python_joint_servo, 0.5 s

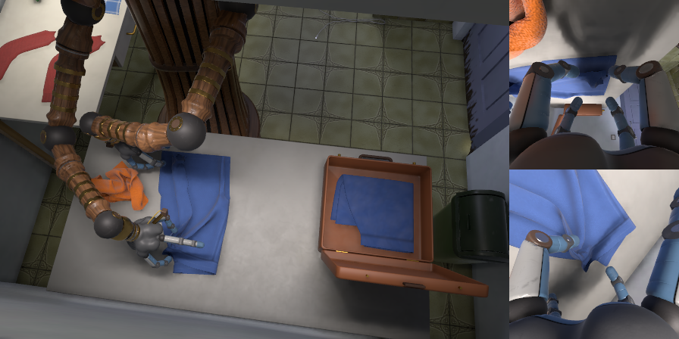R joints 31 53 -67 86 67 -84 51, 763 -22 95, 7 46 -89, 99 -14 0, 80, tips 0 -50 179, 145 0 158, 0 50 179, -146 0 158. L joints -14 88 -115 98 93 -100 150, 416 -100 77, 8 58 -81, -78 -47 -42, 80, tips 0 50 179, 50 0 179, 0 -50 179, -50 0 179. Torso joints 344. Base. Camera 980 304 1477, -34 -2 -94, 1 100 -2
right.servo_j([0.534, 0.921, -1.166, 1.500, 1.161, -1.467, 0.890])
right.gripper.move(0.080)
right.move_thumb(0.000, -0.050, 0.179)
right.move_index(0.145, 0.000, 0.158)
right.move_middle(0.000, 0.050, 0.179)
right.move_ring(-0.146, 0.000, 0.158)
left.servo_j([-0.247, 1.530, -2.014, 1.716, 1.619, -1.743, 2.626])
left.gripper.move(0.080)
left.move_thumb(0.000, 0.050, 0.179)
left.move_index(0.050, 0.000, 0.179)
left.move_middle(0.000, -0.050, 0.179)
left.move_ring(-0.050, 0.000, 0.179)
torso.move(0.344)
base.move(0.000, 0.000, 0.000)

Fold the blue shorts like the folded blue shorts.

right.servo_j([0.515, 0.985, -1.165, 1.522, 1.163, -1.548, 0.954])
left.servo_j([-0.149, 1.576, -1.934, 1.845, 1.610, -1.698, 2.641])
